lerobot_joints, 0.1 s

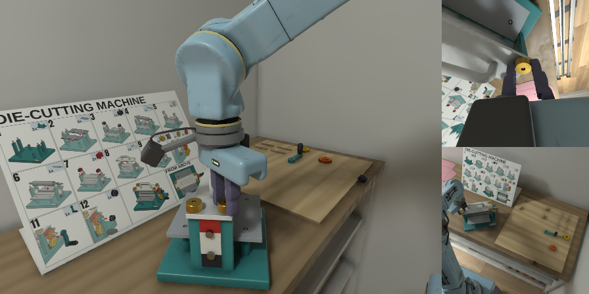R joints -35 17 -7 106 -15 67 113, 451 219 145, -1 0 -100, -97 26 1, 24. Torso joints 453. Base. Camera 227 464 336, 64 -70 -32, -75 -66 -3
{"j1.pos": -34.6, "j2.pos": 17.1, "j3.pos": -7.0, "j4.pos": 105.9, "j5.pos": -15.5, "j6.pos": 67.4, "j7.pos": 113.1, "grip.pos": 33, "t1.pos": 452.7, "forward.pos": 0.0, "left.pos": 0.0, "turn_left.pos": 0.0}

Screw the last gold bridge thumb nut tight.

{"j1.pos": -38.4, "j2.pos": 16.8, "j3.pos": -12.0, "j4.pos": 106.7, "j5.pos": -14.1, "j6.pos": 67.3, "j7.pos": 136.3, "grip.pos": 25, "t1.pos": 452.7, "forward.pos": 0.0, "left.pos": 0.2, "turn_left.pos": 0.0}
